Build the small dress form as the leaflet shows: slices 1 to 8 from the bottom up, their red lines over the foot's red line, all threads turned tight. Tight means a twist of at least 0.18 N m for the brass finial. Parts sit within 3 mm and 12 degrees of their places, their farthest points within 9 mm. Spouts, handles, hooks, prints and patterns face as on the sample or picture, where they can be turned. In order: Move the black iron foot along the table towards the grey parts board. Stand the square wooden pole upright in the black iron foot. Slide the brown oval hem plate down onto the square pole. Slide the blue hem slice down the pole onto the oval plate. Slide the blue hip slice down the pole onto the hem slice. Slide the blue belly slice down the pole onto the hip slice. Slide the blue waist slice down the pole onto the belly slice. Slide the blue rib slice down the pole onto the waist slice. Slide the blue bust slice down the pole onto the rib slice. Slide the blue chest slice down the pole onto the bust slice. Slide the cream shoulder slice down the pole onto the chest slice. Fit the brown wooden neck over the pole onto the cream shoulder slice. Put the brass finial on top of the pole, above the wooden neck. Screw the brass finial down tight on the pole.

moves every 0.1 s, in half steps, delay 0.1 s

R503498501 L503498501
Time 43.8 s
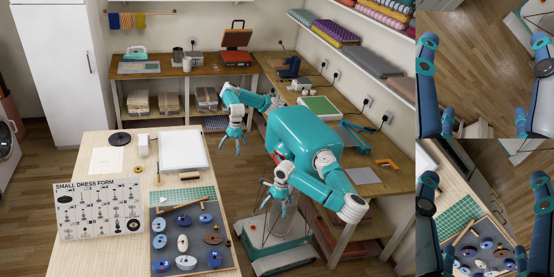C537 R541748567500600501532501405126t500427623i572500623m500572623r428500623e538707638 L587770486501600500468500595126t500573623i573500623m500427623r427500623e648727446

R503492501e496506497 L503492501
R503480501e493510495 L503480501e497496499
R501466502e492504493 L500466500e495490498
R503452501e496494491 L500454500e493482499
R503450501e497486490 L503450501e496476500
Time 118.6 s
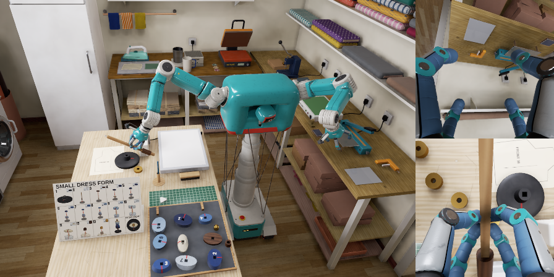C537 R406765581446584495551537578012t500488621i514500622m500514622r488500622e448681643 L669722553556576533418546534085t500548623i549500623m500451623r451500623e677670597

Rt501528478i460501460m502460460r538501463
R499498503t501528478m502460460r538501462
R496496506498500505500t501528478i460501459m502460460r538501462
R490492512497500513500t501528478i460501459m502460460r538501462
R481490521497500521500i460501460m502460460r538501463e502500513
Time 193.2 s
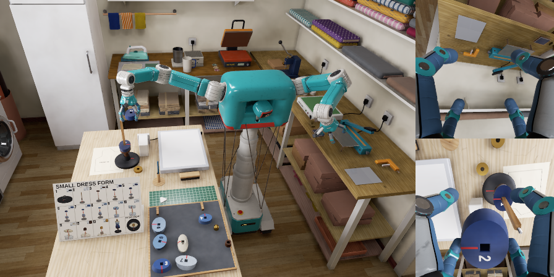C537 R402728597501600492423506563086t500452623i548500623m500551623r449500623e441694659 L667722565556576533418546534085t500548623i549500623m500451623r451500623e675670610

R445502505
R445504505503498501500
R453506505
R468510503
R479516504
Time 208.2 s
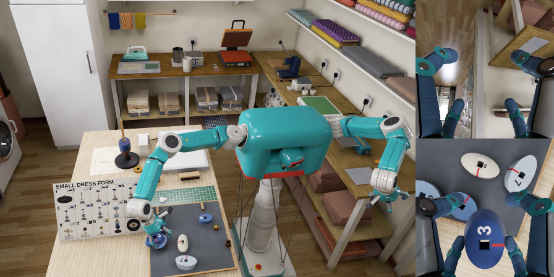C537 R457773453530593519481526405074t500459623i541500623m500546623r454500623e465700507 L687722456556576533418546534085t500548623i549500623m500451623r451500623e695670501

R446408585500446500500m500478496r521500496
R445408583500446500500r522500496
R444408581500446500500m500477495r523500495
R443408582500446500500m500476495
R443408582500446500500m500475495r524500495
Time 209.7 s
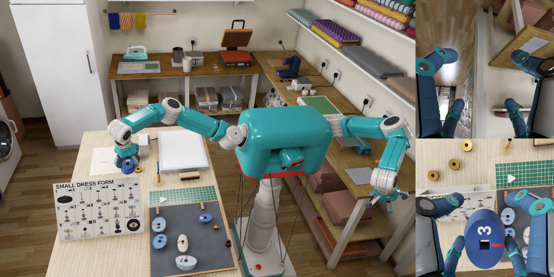C537 R422718500496593536577526442073t500459623i541500623m500546623r454500623e464681540 L687722456556576533418546534085t500548623i549500623m500451623r451500623e695670501

Rm500467490r532500491
Rm500466490r533500491
Rm500465489r534500490
hold
Rm500464489r535500490 B495500500
Rm500463488r536500489 B486500500
L499494507 B477500500
Rm500462488r537500488 B468500500
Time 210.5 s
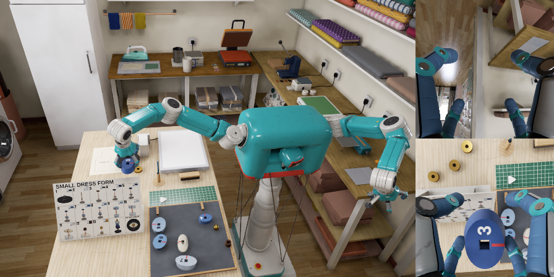C537 R421718503496593537577526442073t500459623i541500623m500546623r454500623e463681545 L686723460556576533418546534085t500548623i549500623m500451623r451500623e694670506

Rr538500488 B460500500
Rm500461488 B453500500
Rm500461487r539500487 B447500500
Rm500460487 B440500499
Rr540500487 B435500499
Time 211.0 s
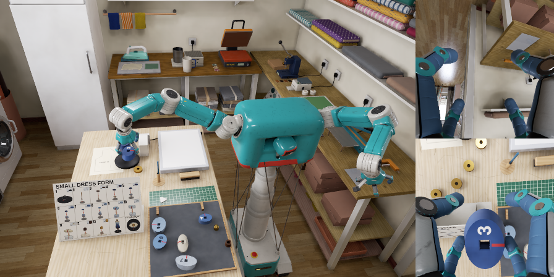C537 R417718528496593537577526441073t500459623i541500623m500546623r455500623e458681571 L682723484556576533418546534085t500548623i549500623m500451623r451500623e689670532

Rm500459487 B433500499
B430500499
B429500499
B429500499
B430500499
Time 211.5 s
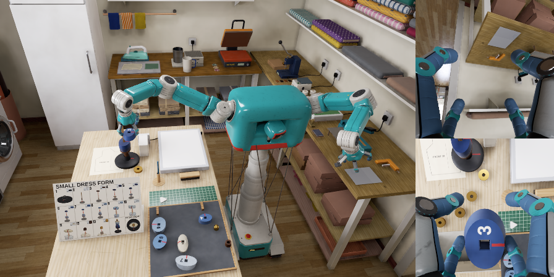C537 R410718564496593536577526441073t500459623i541500623m500546623r455500623e451681608 L675722521556576533418546534085t500548623i549500623m500451623r451500623e682670569

B433500499
B437501498
B442501498
B448500500
B455500501
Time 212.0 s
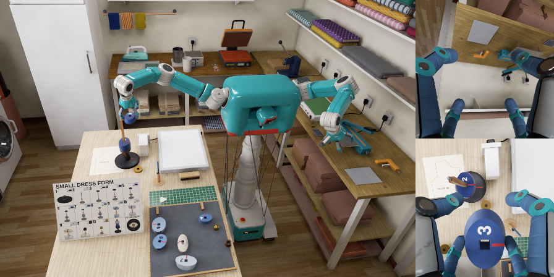C537 R405718596497593536576526441073t500459623i541500623m500546623r455500623e447681635 L669722551556576533418546534085t500548623i549500623m500451623r451500623e677670595

B463500501
B471500501
B480500501
B489500501
hold
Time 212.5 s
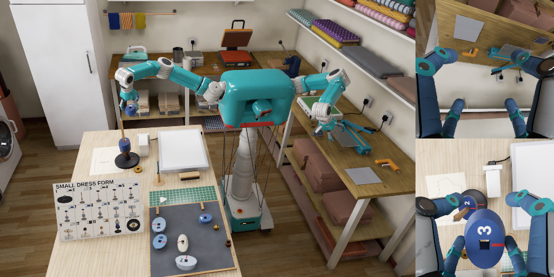C537 R401718615497593536576526441073t500459623i541500623m500546623r455500623e443681654 L666722570556576532418546534085t500548623i549500623m500451623r451500623e674670614

hold
hold
hold
hold
hold
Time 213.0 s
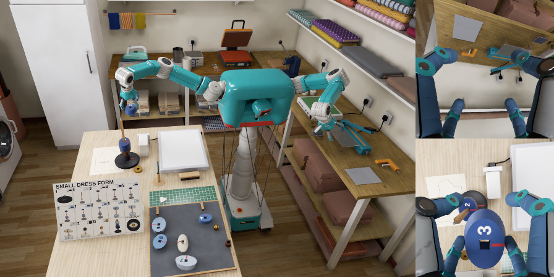C537 R401718615497593536576526441073t500459623i541500623m500546623r455500623e443681654 L666722570556576533418546534085t500548623i549500623m500451623r451500623e674670614

hold
R492502502 B500500500
R480508501
R462518501e500504478
R450526498498500501500
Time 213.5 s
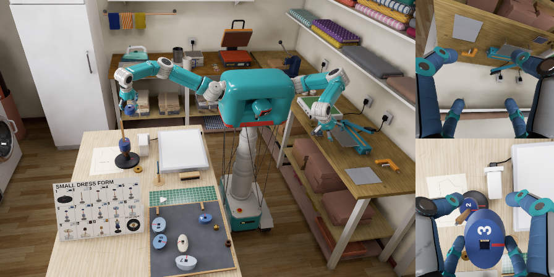C537 R399720615497593536576526441073t500459623i541500623m500546624r455500623e443682651 L666722570556576533418546534085t500548623i549500623m500451623r451500623e674670614

R446530500
R453528501498498501500
R465524502
R478522500
R488524499498500501500
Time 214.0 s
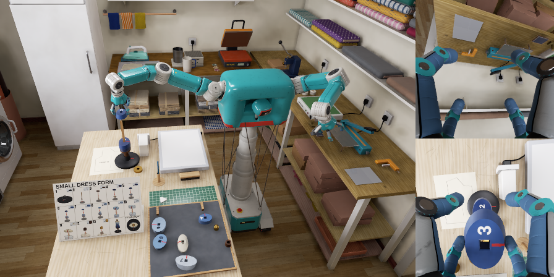C537 R387727614496593535577525441073t500459623i541500623m500546624r455500623e442687644 L666722570556576533418546534085t500548623i549500623m500451623r451500623e674670614

R496528500
R499530503
R501532502
R501532502
R501530502497500499500
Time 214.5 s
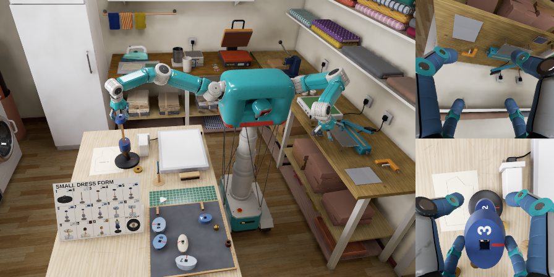C537 R386736614496594535577525441073t500459623i541500623m500546624r455500623e441687645 L666722570556576533418546534085t500548623i549500623m500451623r451500623e674670614

R499530503487500497500
R498530505474500497500
R500528509462500496500
R501528511453500496500
R498530510451500495500e507490568
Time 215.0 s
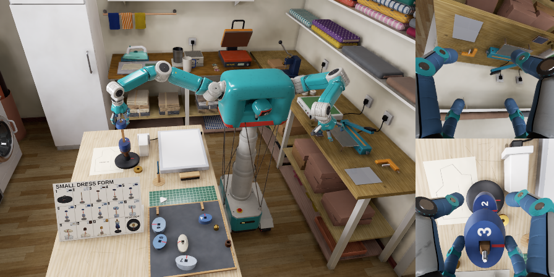C537 R386745615498599515577511438073t500459623i541500623m500545624r455500623e443683654 L666722570556576533418546534085t500548623i549500623m500451623r451500623e674670614

R497532508451500495500
R498538505453500496500
R500544504461500497500
R499554503474500497500
R498566501488500499500
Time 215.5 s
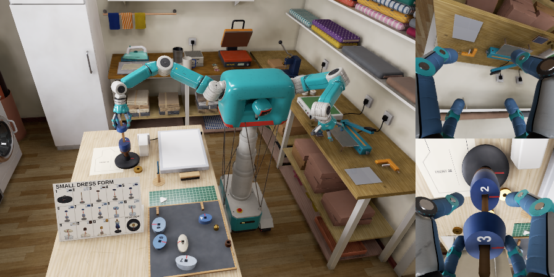C537 R386756615502597474577482439072t500459623i541500623m500545624r455500623e443686667 L666722570556576533418546534085t500548623i549500623m500451623r451500623e674670614

R499574498
R500574500502500499500
R500562500
R500546500503500501500
R500526500
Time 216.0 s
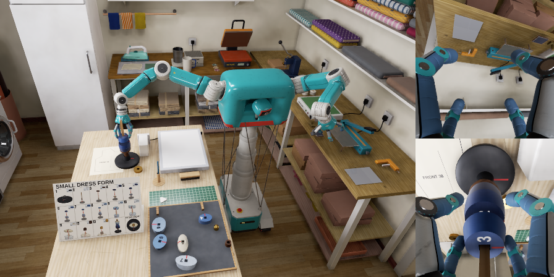C537 R386774615503596473577481440072t500459623i541500623m500545624r455500623e440691662 L666722570556576533418546534085t500548623i549500623m500451623r451500623e674670614

R501512502t500494500i506500500m500465489r535500489
Rt500486500i514500500m500473494r528500494
R499504503t500481500i519500500m500480498r520500499
Rt500486500m500483499r517500500
Rm500486500r514500500
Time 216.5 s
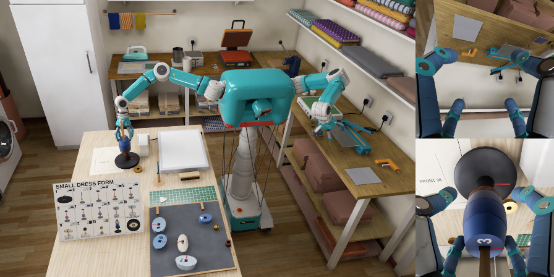C537 R386777615502596473578481440089t500443623i556500624m500546624r455500624e440692662 L666722570556576533418546534085t500548623i549500623m500451623r451500623e674670614

Rm500488501r512500501
Rm500491501r509500501
Rm500493501r506500501
Rm500496501r503500501
Rm500499501r500500501
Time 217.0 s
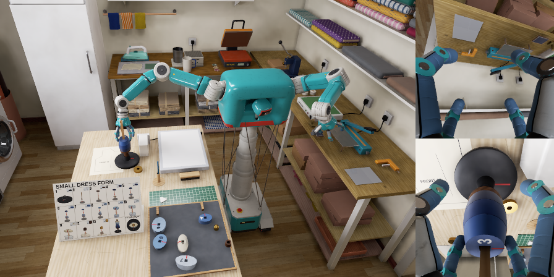C537 R386777615502596473578481440095t500439623i561500623m500547625r454500625e440692662 L666722570556576533418546534085t500548623i549500623m500451623r451500623e674670614

Rm500501500r497500500
Rm500503500r495500500
Rm500505499r493500499
Rm500506499r492500499
Rm500508498r491500498
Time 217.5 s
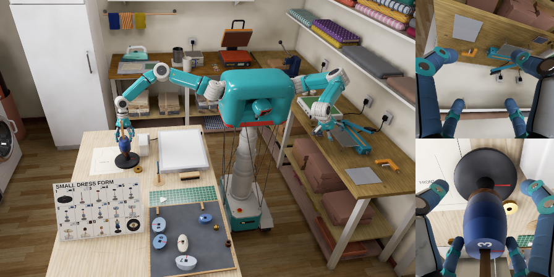C537 R386778615503596473578481440099t500439623i561500623m500552625r447500625e440692662 L666722570556576533418546534085t500548623i549500623m500451623r451500623e674670614

Rm500508498r493500498
Rm500506499
hold
Rm500502500
Rr499500500
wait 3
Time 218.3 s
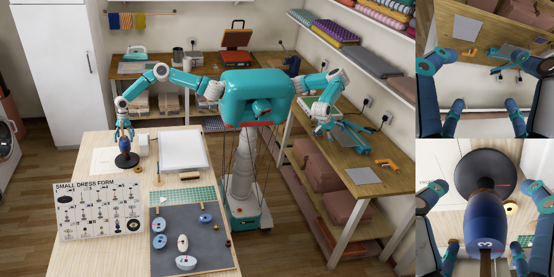C537 R386777615503596474577481440109t500439623i561500623m500561623r439500623e440692661 L666722570556576533418546534085t500548623i549500623m500451623r451500623e674670614

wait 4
R499492512
R498486523
R496474542
R495464556t500505500i496500500m500496500r504500500
R496456560t500506500m500490500r510500500
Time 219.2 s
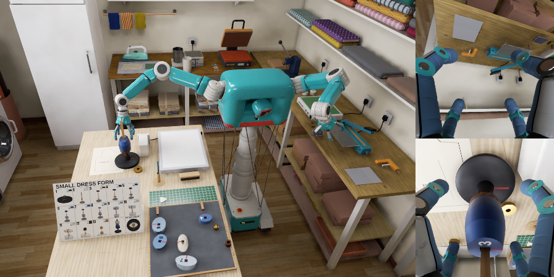C537 R385774621502596474577481439108t500439623i561500623m500561623r439500623e442690668 L666722570556576533418546534085t500548623i549500623m500451623r451500623e674670614

R496452551500502500500i495500500m500496500r505500500e517478534
R501446524500508500500i495500500m500496500r505500500e516472519
R508440494502510499500i495500500m500497500r504500500
R516432461504514500500t500502500i496500500
R521428434504518500500t500503500i497500500r502500500
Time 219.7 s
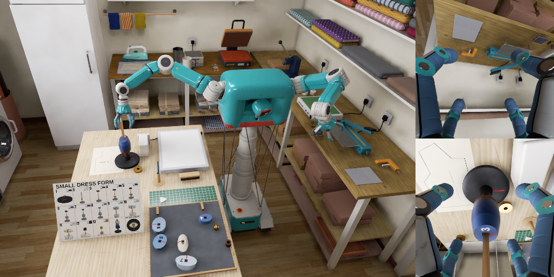C537 R386760628501597474574482435095t500445623i553500623m500553623r447500623e446682673 L666722570556576533418546534085t500548623i549500623m500451623r451500623e674670614

R531434415504522500500t500500501r502500500
R542444405505524497500t500504501i492500500m500492500r508500500
R556464405505526497500t500502500i499500500m500499500r501500500
R569486410505528497500t500505500i495500500m500494500r505500500
R585508415506528499500t500500499i503500500m500503500r496500500
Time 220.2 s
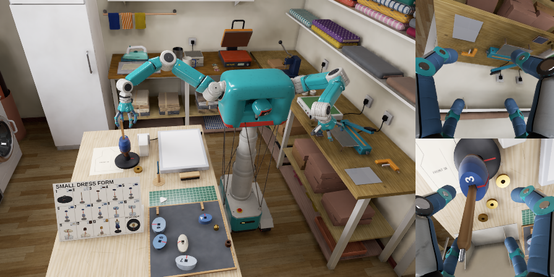C537 R395747607497598480560486421086t500449624i548500623m500548623r452500623e448676666 L666722570556576533418546534085t500548623i549500623m500451623r451500623e674670614

R596526419506530499500t500499500
R603538420505532497500
R604540421506532495500
R604542421506532495500
R604542421506534495500
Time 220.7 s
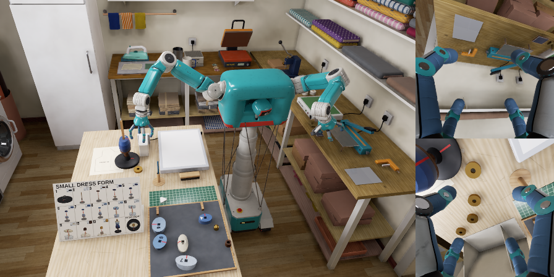C537 R423755583493599488534491406089t500448623i551500623m500551623r449500623e446676652 L666722570556576533418546534085t500548623i549500623m500451623r451500623e674670614

R604542421504534496500
R604542421504532496500
R603542420506532495500
R602542418505532493500
R602542418504532494500
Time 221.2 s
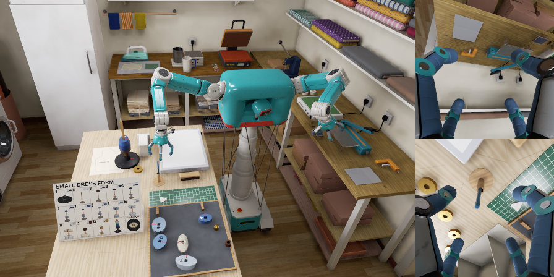C537 R451767561494600496505496400089t500448623i551500623m500551623r449500623e441699630 L666722570556576533418546534085t500548623i549500623m500451623r451500623e674670614

R603540420504532494500
R605540419504532494500
R602542418504532494500
R602544418504532494500
R600542419504532494500
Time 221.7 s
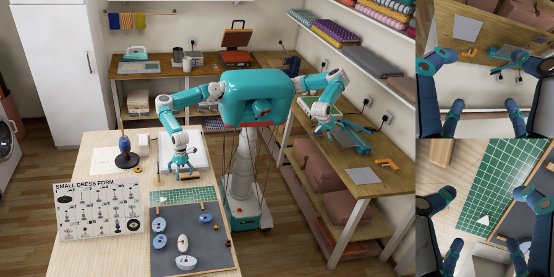C537 R479779539499600500475500403089t500448623i551500623m500551623r449500623e454722603 L666722569556576533418546534085t500548623i549500623m500451623r451500623e674670614

R600542419503532492500
R599540420501530493500
R594538424499528494500
R588536429499526494500
R564526448500520496500
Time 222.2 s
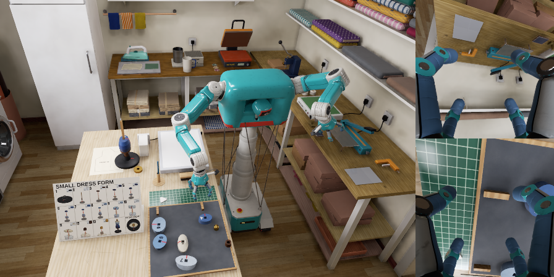C537 R505791518506600502449505414089t500448623i551500623m500551623r449500623e482732584 L666722569556576533418546534085t500548623i549500623m500451623r451500623e674670614

R538514468499514498500
R515506486
hold
hold
hold
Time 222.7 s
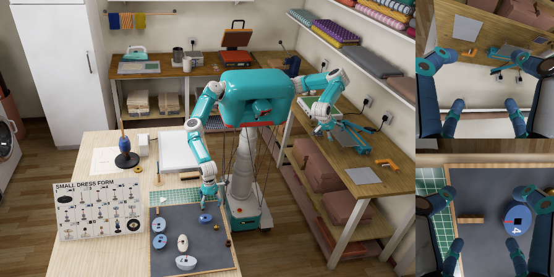C537 R512794512507600501442505419089t500448623i551500623m500551623r449500623e490733581 L666722569556576533418546534085t500548623i549500623m500451623r451500623e674670614

R501496502
hold
hold
R500496500
hold
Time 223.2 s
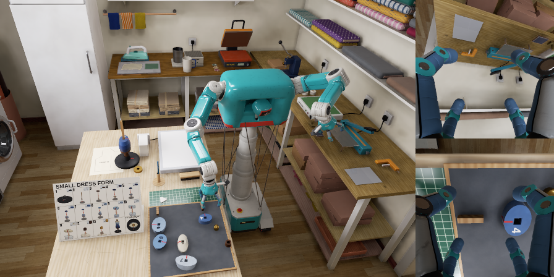C537 R513794512507600501442505419089t500448623i551500623m500551623r449500623e490733580 L666722569556576533418546534085t500548623i549500623m500451623r451500623e674670614

hold
hold
B504500500
B516500500
B530500500
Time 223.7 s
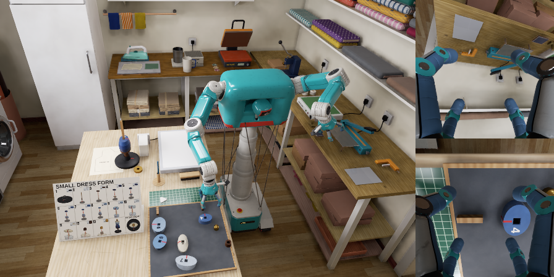C537 R513794511507600501442505418089t500448623i551500623m500551623r449500623e491733580 L666722569556576533418546534085t500548623i549500623m500451623r451500623e674670613

R502502495502500499500 B535500500
B530500500
B517500500
hold
hold
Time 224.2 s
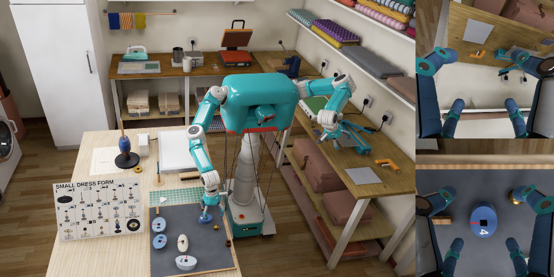C537 R515794497508600502442506419089t500448623i551500623m500551623r449500623e493733566 L668723554556576533418546534085t500548623i549500623m500451623r451500623e677670599

hold
hold
hold
hold
hold
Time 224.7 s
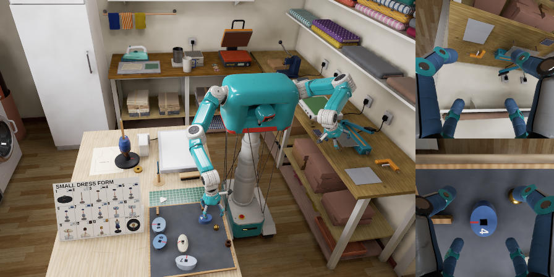C537 R515794497508600502442506419089t500448623i551500623m500551623r449500623e493733566 L668722555556576533418546534085t500548623i549500623m500451623r451500623e677670599

hold
R500510500
R499522503
R496538502
R498548501
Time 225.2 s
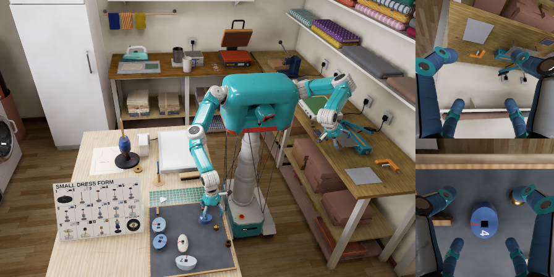C537 R515797497508600502442506419089t500448623i551500623m500551623r449500623e495735566 L668722555556576533418546534085t500548623i549500623m500451623r451500623e677670599

R500548500
R501538502t500505500i496500500m500496500r504500500
R499524503t500513500i488500500m500489500r512500500
R498512501i488500500m500489500r512500500
Rt500509500i490500500m500490500r510500500
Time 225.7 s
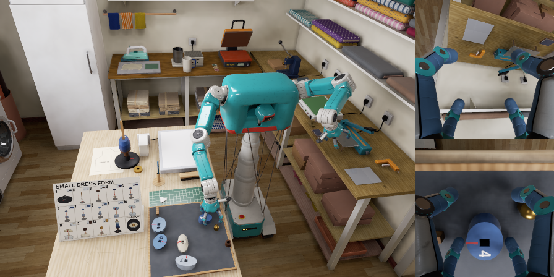C537 R515808497508600502442506418075t500456624i544500623m500545623r455500623e499739566 L668722555556576533418546534085t500548623i549500623m500451623r451500623e677670599

Rm500500499r499500500
Rt500502499i497500499m500496499r504500499
R499498503t500505498i492500498m500490498r511500498
Rt500509498i487500497m500483497r518500497
Rt500509498i487500497m500482497r518500497
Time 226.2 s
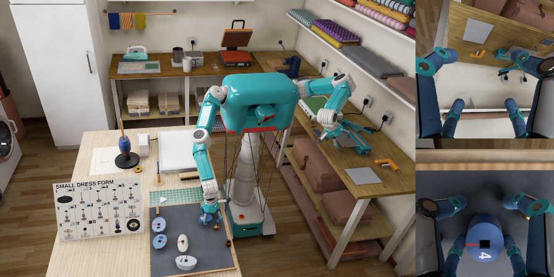C537 R515808497508600502442506418063t500465622i534500622m500542623r459500623e500739566 L668722555556576533418546534085t500548623i549500623m500451623r451500623e677670599

Rt500496501i505500501m500495500r504500500
Rm500495500
R499494503m500493500r505500500
R499486503i505500501m500492500
R501474502m500491500r507500500
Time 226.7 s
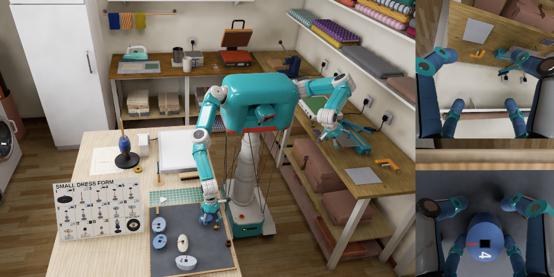C537 R515808497507600502442506418065t500463623i536500623m500542623r459500623e499739566 L668722555556576533418546534085t500548623i549500623m500451623r451500623e677670599

R501452502m500491499r508500499
R499432503m500490499r509500499
R495418507r510500499
R487412515m500489498r511500498
R477408525m500489498r512500498e442460513
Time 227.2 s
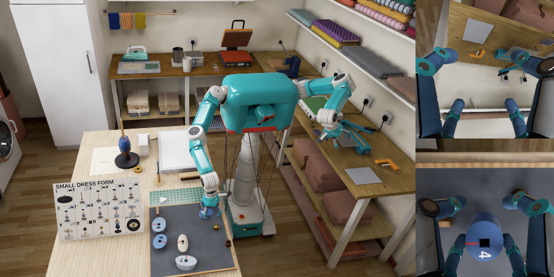C537 R514793497507600501442505419064t500463623i537500623m500541624r458500624e490732567 L668722555556576533418546534085t500548623i549500623m500451623r451500623e677670599

R467404537500502500500m500488498r513500498
R455400549r513500498
R448400557502504499500m500487497r514500498
R445400561m500486497r515500497
R444400563502502499500r516500497
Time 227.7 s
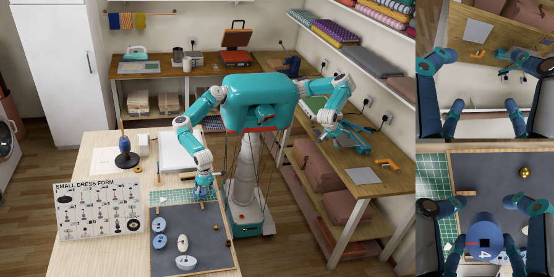C537 R503767509508600501440506420064t500463623i537500623m500540624r459500624e470721576 L668722555556576533418546534085t500548623i549500623m500451623r451500623e677670599

R444398562500502500500m500485497
R445398561500504500500r517500497
R445398561m500484496e457444548 Le501500502
R445398561502502499500r518500496e460434554
R444398562502502499500m500483496r519500496e465434555
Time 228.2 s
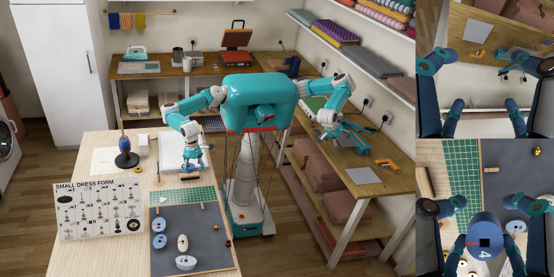C537 R488741525508600501438506421064t500463623i537500623m500540623r459500624e456707589 L668722555556576533418546534085t500548623i549500623m500451623r451500623e676670599

R444398562500504500500r520500496e472434556
R444402562500504500500m500482495e478444554
R442408563500508500500r521500495e481454552
R438424564502514499500m500481495
R435442566502524499500r522500494
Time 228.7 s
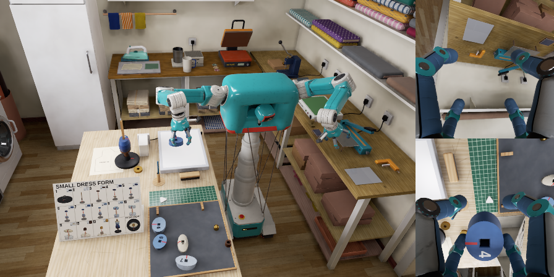C537 R473716541508600501434506425064t500463623i537500623m500540623r460500624e449693604 L668722555556576533418546534085t500548623i549500623m500451623r451500623e676670599

R430462566500534500500m500480495
R423484570501544502500r523500494
R418504574501554502500m500479495
R414518574500560500500r524500494
R410526576500564500500m500478495
